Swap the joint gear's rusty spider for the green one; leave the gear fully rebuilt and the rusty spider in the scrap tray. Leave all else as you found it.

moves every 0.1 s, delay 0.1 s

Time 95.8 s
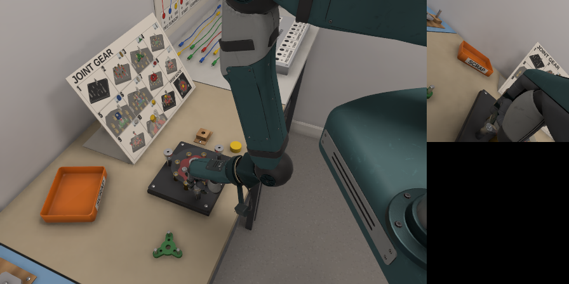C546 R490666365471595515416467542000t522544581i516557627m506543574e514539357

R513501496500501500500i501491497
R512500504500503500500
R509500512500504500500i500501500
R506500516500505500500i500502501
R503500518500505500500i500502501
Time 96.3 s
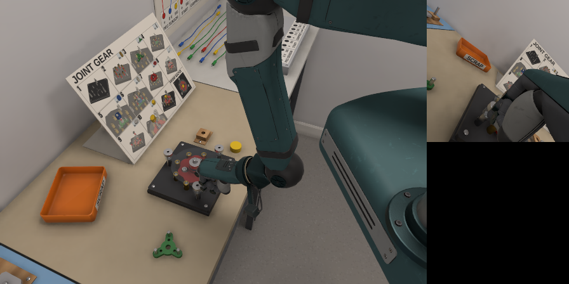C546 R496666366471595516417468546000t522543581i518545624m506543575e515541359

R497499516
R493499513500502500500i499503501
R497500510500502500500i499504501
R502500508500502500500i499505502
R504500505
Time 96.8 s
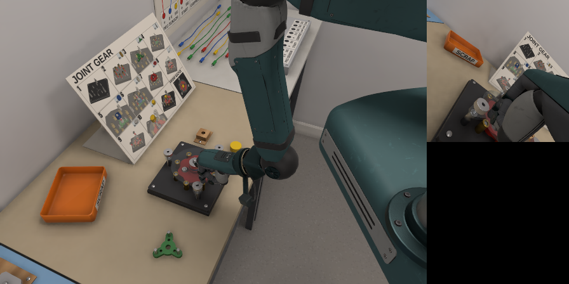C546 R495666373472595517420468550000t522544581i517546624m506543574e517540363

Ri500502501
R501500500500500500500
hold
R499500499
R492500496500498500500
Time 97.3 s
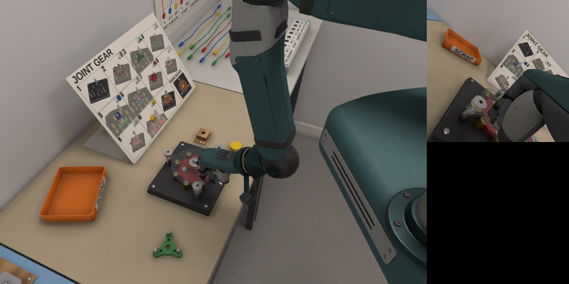C546 R496666374473595517420468551000t522544581i517548625m506543575e518540364

R485500492500496500500
R485500489500496500500
R489500487500496500500i500498499
R495500483500496500500i500496499
R501500481500496500500i501492498
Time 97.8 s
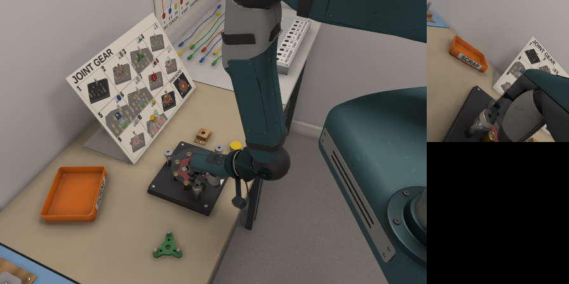C546 R490666370471595516417467546000t522544581i516555626m506543575e516539360

R506500482500497500500i502490497
R509500486500498499500i502488497
R512500491i502489497
R513500496i500496498
R511501504500503500500i499501500
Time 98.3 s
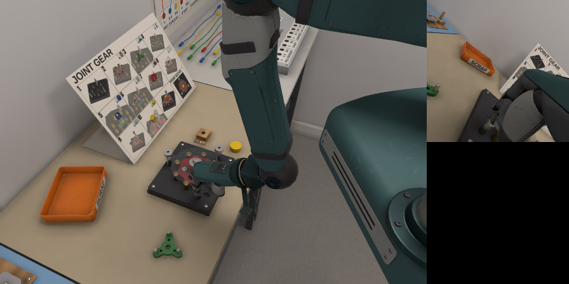C546 R493666363471595514415468542000t522544581i518545623m506543575e514540357

R508500512500504500500i499504501
R506500517500505500500i500501501
R504500518500505500500
R497499516
R492499513500502500500i499502501
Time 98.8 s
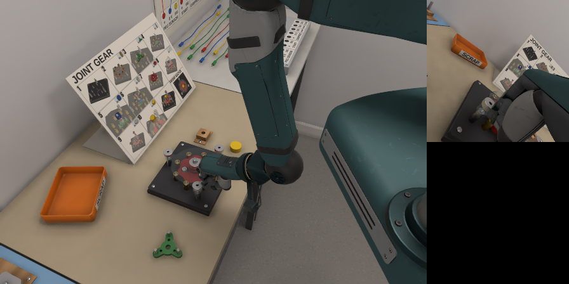C546 R496666369472595516418468548000t522544581i518545623m506543575e516540361

R496500510500502500500i499505502
R502500508500502500500
R505500505500502500500i499504501
Ri500501500
hold
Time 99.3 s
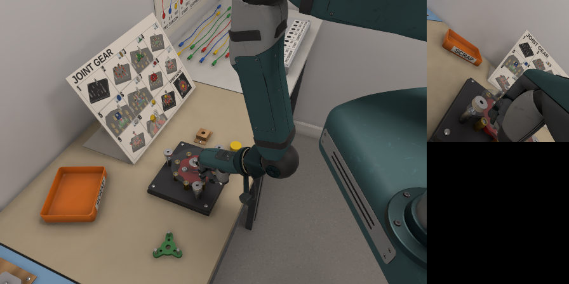C546 R496666374473595517420468551000t522544581i517547624m506543574e518539364

hold
R500492500500500499500i500502501
R500485500499500498500i500502501
R499482500496500494500
R498482501494500490500
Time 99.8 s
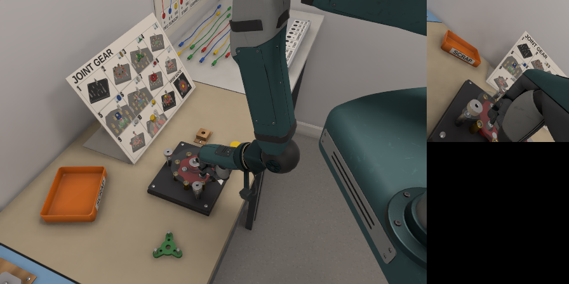C546 R496662373475595516419470551000t522544581i518547624m506543575e518536364

R498482501493500488500
R499483501493500488500
R499489501495500492500
hold
hold
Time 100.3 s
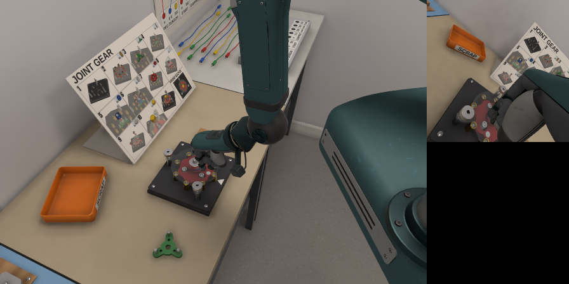C546 R496655374491599505416490553000t522544581i518548625m506543574e521518362

R500500500
hold
Rt499501508i499509503m500500504
Rt498492529i500528505m499504522
Rt495468541i503545502m499527542
Rt495450533i505542499m500552544
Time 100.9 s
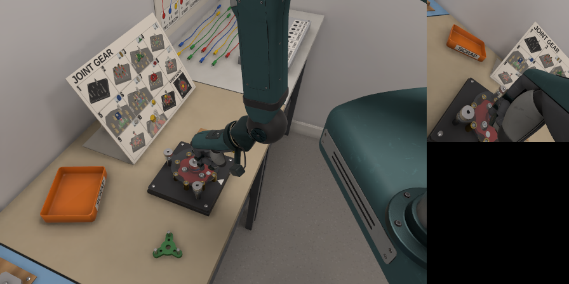C546 R496655374491599505416490553000t521544592i517558627m506543582e521517362

Rt496455514i506530496m501555526
Rt498472500i504519496m502535506
Rm501517499
hold
Rm500503500
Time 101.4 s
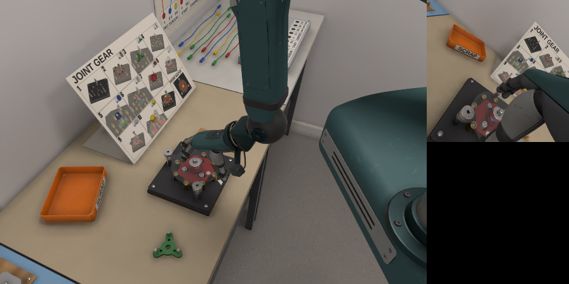C546 R496655374491599505416490553096t515490624i523605625m506603625e521518362

R501499501t500505501i500492501m500493500
R502495506500501499500t500511501i500484501m500488500
R505492513499503499500t500515501i500486501m500488500
R509492524498507498500t500512500i500488500m500488500
R513496534498509497500t500511500i500488500m500488500
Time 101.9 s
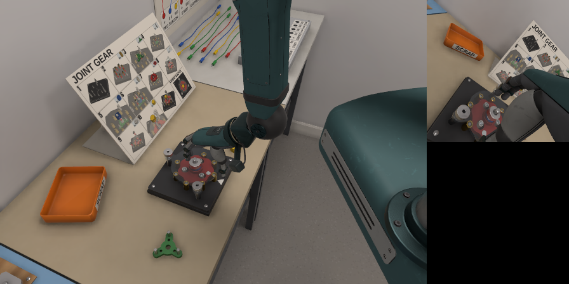C546 R497653376492600505417491555079t515499625i524591625m506595625e523515363

R515502542498510496500t500512500i500489500m500488500
R516509544497511496500t500512500i500488500m500488500
R515517539497510497500t500510500i500495500m500488500
R512520531498508498500t500508500i500495500m500495500
R508514519t500502500m500496500
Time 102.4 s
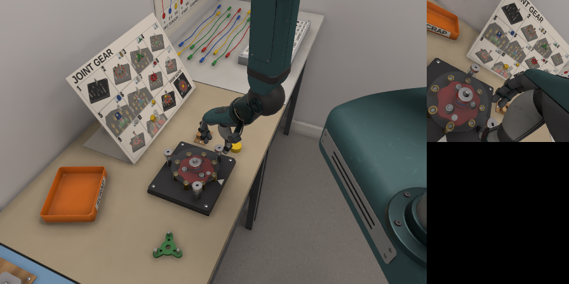C546 R504656395499600501428499569044t515517625i524575626m506576625e532516374

Rt500499500i500499500m500499500
Rt501508498i500495499m500494499
R501500500500500500500t500501500i500499500m500499500
Rt501509498i500495499m500496499
Rt500498500i500502500m500502500
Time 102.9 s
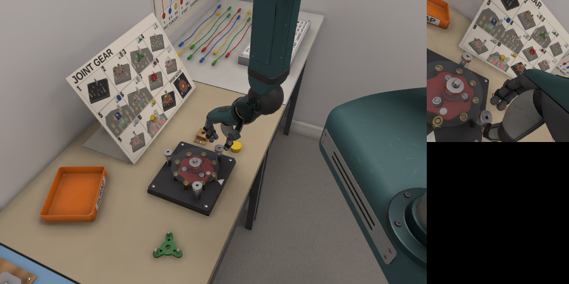C546 R506660400500600500430500572032t515523624i524570625m506570625e533519377

hold
Rt499496501
Rm500501501
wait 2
R500501500
R500508500
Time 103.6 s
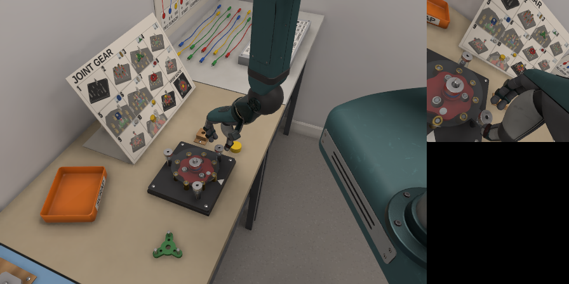C546 R506660400500600500430500572036t515521624i524572625m506573626e533519377

R500516501
R500517501
R501512500
R501506500
hold
